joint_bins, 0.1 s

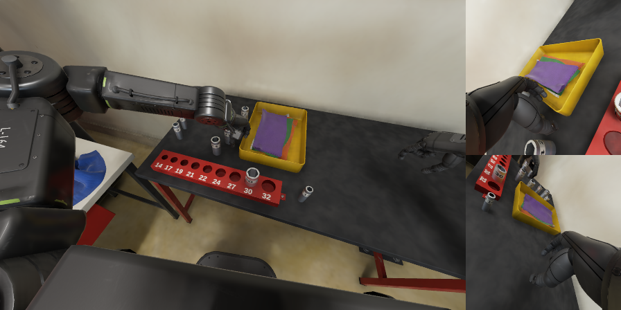R joints 91 98 -81 111 108 -64 -37, 418 -420 178, 10 -10 -99, 70 71 0, 25, tips 12 13 105, 13 66 105, 5 37 62, -8 34 56, -18 33 50. L joints 106 37 -110 116 65 -52 59, 496 41 118, 0 0 -100, -84 54 0, 48, tips 12 -9 105, 20 -70 105, 6 -70 106, -8 -34 55, -18 -33 50. Torso joints 592. Base. Head 8 52. Camera 127 9 505, 61 9 -79, 14 -99 0

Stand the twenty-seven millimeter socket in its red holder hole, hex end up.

128 128 128 128 128 128 128 79 128 128 128 128 128 128 128 128 128 128 128 128 128 128 128 126 129 128 118 136 134 114 153 128 128 128 128 128 128 128 128 128 128 128 128 128 128 128 128 128 128 128 128 128
